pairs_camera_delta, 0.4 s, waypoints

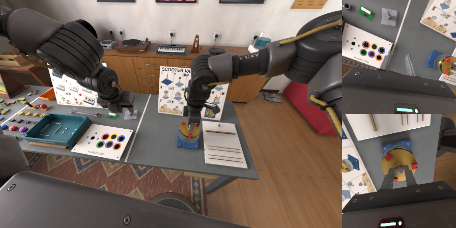R 98 55 562, 0 68 74, -7 73 -68, 28. L -193 -16 495, -1 37 93, 100 -1 1, 36. Base. Camera 591, 0 -67 -75

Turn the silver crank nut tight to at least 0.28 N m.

R: position x=+43 y=-12 z=-40 | L: position x=+0 y=+0 z=+0 | base forward=+0 left=+0 turn_left=+0.0
